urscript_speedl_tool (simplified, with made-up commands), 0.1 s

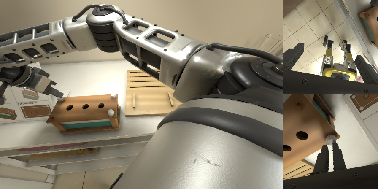R -334 329 297, 11 94 33, -95 0 32, 10. L -358 76 4, 0 100 0, 65 0 76, 110. Base. Head -49 48. Camera 1328, 0 74 67, 100 0 0

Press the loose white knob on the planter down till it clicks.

right: speedl(in_tool([-0.173, -0.182, 0.071, 0.05, 0.06, 0.84]), a=5)
right: rq_move(220)
left: speedl(in_tool([0.000, 0.000, 0.000, 0.00, 0.00, 0.00]), a=5)
left: rq_move(0)
set_base([0.000, 0.000, 0.00])
set_head([0.00, 0.00])
